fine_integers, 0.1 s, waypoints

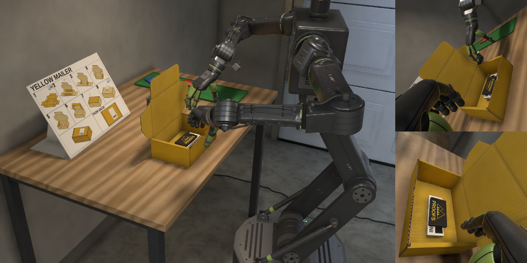R 414 2 927, 0 0 -100, 73 68 0, 96, tips 15 -12 123, 21 104 125, 4 106 126, -12 107 122, -28 105 102. L 353 381 1007, 29 -24 -93, -39 86 -34, 60, tips 15 -9 125, 21 -84 125, 4 -84 125, -13 -85 122, -27 -87 109. Base. Camera 172 1537 1655, 15 -86 -48, -98 -18 1
41366,189,92661,12550,28782,13,9600,1480,-1203,12276,2121,10387,12486,383,10615,12562,-1237,10685,12195,-2768,10467,10199,35309,38132,100739,-6515,28028,-4431,5968,1483,-940,12454,2133,-8409,12504,357,-8409,12505,-1263,-8456,12173,-2727,-8656,10942,0,0,0

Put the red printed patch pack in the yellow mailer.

40268,-5613,92733,15692,27221,-58,9600,1485,-1212,12273,2125,10582,12463,386,10633,12559,-1235,10666,12200,-2762,10491,10201,35317,38107,100744,-6518,28029,-4449,6007,1488,-950,12456,2146,-8485,12563,360,-8392,12503,-1261,-8461,12174,-2744,-8626,10926,4,21,1
